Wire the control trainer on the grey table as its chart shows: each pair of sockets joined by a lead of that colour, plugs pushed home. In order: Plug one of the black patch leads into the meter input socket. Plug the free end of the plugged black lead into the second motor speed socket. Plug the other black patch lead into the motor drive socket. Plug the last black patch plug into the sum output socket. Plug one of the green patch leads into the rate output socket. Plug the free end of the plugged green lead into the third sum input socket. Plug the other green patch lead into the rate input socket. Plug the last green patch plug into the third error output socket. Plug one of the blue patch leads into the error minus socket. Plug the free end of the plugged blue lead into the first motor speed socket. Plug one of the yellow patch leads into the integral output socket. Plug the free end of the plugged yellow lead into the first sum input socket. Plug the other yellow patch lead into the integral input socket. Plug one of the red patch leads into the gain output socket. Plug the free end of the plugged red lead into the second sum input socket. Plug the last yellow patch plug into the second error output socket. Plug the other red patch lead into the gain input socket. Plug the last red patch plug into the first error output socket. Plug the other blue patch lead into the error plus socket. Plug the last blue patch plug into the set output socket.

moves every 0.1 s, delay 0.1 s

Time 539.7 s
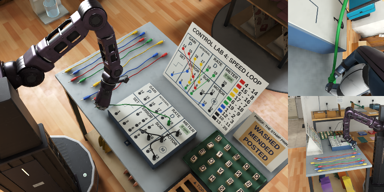C557 R452781423461591510494509401002t513529604i513548605m505537553r492534548l482534544e451673455

R507473490495508488500r500501499l500501499
R510470487494510486500
R513467484492512483500
R517467480491514480500
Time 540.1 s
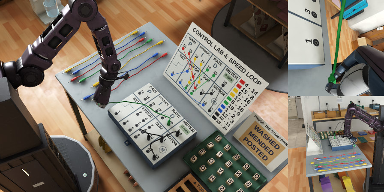C557 R455771420476597507485504401002t513529604i513548605m505538553r492535548l482535543e445667457

R520470477489515478500r499501499
R524475473489515478500
R527481471489515477500
R529488468488515478500
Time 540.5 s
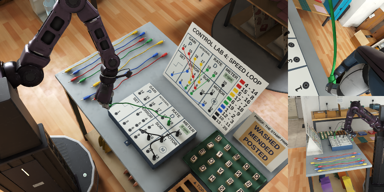C557 R464759409506600495464497407002t513529604i513548605m505538553r491536547l482535543e438663461

R530493467488515478500
R530499468489513479500
R528503470490511482500
R524507474492510485500
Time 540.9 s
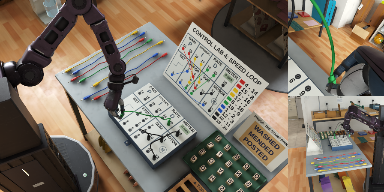C557 R478756395532591475444496417002t513529604i513548605m505538553r491536547l482535543e443673465

R520510478494508488500
R515512483495506491500
R512512487496504493500
R507511492497503495500
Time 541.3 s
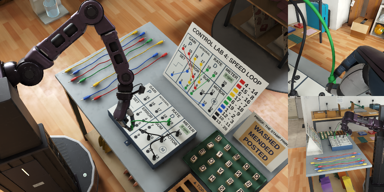C557 R488760384544581460434499425002t513529604i513548605m505538553r491536547l482535543e453687464

R503509496
R500506498
R500504499
hold
